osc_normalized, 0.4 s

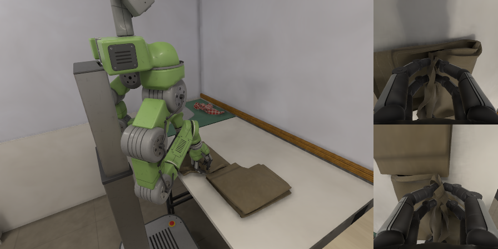R 290 -95 45, 30 0 -96, -96 0 -30, 3, tips 18 0 145, 18 20 145, -18 18 145, -18 -1 145. L 302 94 45, 30 0 -95, 95 -1 30, 2, tips 18 2 146, 18 -16 145, -18 -15 145, -18 2 145. Base. Camera -130 -769 684, 40 80 -44, 88 -47 -6

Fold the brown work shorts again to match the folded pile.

[-0.053, 0.000, -0.006, 0.000, 0.158, 0.000, 0.16, -0.001, -0.211, 0.035, 0.000, 0.173, 0.044, 0.000, 0.182, 0.046, 0.000, -0.248, 0.052, -0.051, -0.004, 0.000, -0.003, 0.156, 0.002, 0.14, 0.000, 0.214, 0.036, 0.000, -0.197, 0.051, 0.000, -0.198, 0.049, 0.000, 0.247, 0.052, 0.000, 0.000, 0.000]
